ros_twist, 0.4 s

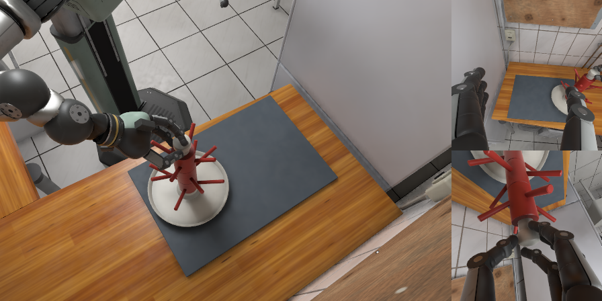R 535 -390 1186, 52 48 -71, -59 80 11, 34, tips 0 -23 144, 23 11 149, 0 29 147, -23 -5 141. L 526 -16 1313, 79 -44 -42, -49 -87 -1, 126, tips 0 76 145, 23 -74 147, 0 -74 147, -23 -74 147. Base. Camera 757 -650 1846, -16 40 -90, 89 45 4

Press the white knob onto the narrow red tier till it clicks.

right_twist: {linear: {x: -0.005, y: -0.002, z: 0.011}, angular: {x: 0.00, y: 0.00, z: 0.00}}
right_gripper: {position: 0.054}
right_thumb: {thumb_x: 0.000, thumb_y: -0.035, thumb_z: 0.003}
right_index: {index_x: 0.000, index_y: 0.036, index_z: -0.006}
right_middle: {middle_x: 0.000, middle_y: 0.026, middle_z: 0.000}
right_ring: {ring_x: 0.000, ring_y: 0.054, ring_z: 0.010}
left_twist: {linear: {x: 0.000, y: 0.000, z: 0.000}, angular: {x: 0.00, y: 0.00, z: 0.00}}
left_gripper: {position: 0.126}
left_thumb: {thumb_x: 0.000, thumb_y: 0.000, thumb_z: 0.000}
left_index: {index_x: 0.000, index_y: 0.000, index_z: 0.000}
left_middle: {middle_x: 0.000, middle_y: 0.000, middle_z: 0.000}
left_ring: {ring_x: 0.000, ring_y: 0.000, ring_z: 0.000}
cmd_vel: {linear: {x: 0.000, y: 0.000}, angular: {z: 0.000}}
